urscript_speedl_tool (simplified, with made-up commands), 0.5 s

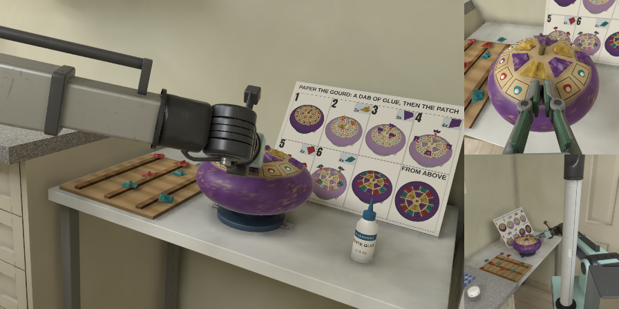R 55 254 822, 20 43 88, 97 1 -22, 6. Base. Camera 1215, 2 29 96, 100 -8 0

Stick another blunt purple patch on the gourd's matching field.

speedl(in_tool([-0.004, -0.001, 0.005, -0.01, 0.00, 0.00]), a=5)
rq_move(191)
set_base([0.000, 0.000, 0.000])
